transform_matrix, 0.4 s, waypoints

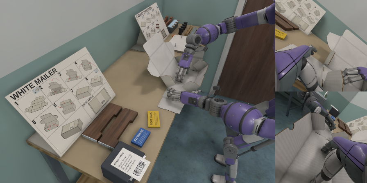R 464 -11 816, 1 1 -100, 12 99 1, 90, tips 15 -4 125, 21 101 126, 4 101 125, -12 101 122. L 426 160 840, 42 -84 -33, -90 -44 0, 96, tips 15 36 106, 21 -130 107, 4 -130 108, -12 -131 105. Base. Camera 317 951 1455, 34 -69 -63, -90 -44 -1
right matrix: -0.993 0.119 0.006 0.464 0.119 0.993 0.007 -0.011 -0.005 0.008 -1.000 0.816; gripper: 0.090; thumb: 0.015 -0.004 0.125; index: 0.021 0.101 0.126; middle: 0.004 0.101 0.125; ring: -0.012 0.101 0.122
left matrix: 0.147 -0.896 0.419 0.426 -0.299 -0.444 -0.845 0.160 0.943 -0.001 -0.333 0.840; gripper: 0.096; thumb: 0.015 0.036 0.106; index: 0.021 -0.130 0.107; middle: 0.004 -0.130 0.108; ring: -0.012 -0.131 0.105
base: 0.000 0.000 0.000

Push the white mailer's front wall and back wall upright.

right matrix: -0.993 0.119 -0.004 0.463 0.119 0.993 -0.014 -0.013 0.003 -0.015 -1.000 0.810; gripper: 0.089; index: 0.021 0.100 0.125; middle: 0.004 0.101 0.126
left matrix: 0.162 -0.873 0.460 0.443 -0.294 -0.487 -0.822 0.151 0.942 -0.002 -0.336 0.840; thumb: 0.015 0.037 0.105; index: 0.021 -0.129 0.107; ring: -0.012 -0.131 0.104
